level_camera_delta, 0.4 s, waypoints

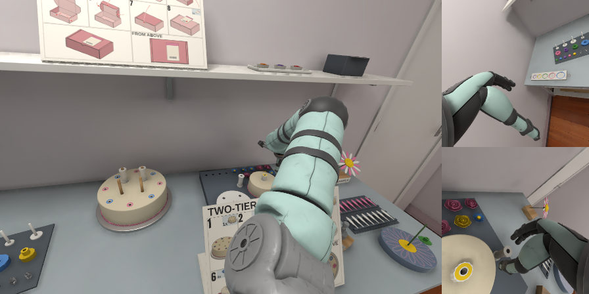R 305 466 669, -1 100 0, 84 1 55, 44, tips 13 11 105, 20 68 106, 5 67 105. L -487 108 -273, 0 100 0, 91 0 -41, 81, tips 13 10 103, 18 -89 104, 3 -90 105. Base. Head -66 27. Camera 615, 4 48 88, 100 -8 0

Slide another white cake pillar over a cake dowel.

R533523496500507500501t500500500i500500500m500500500 L500500500 B500500500 E501500
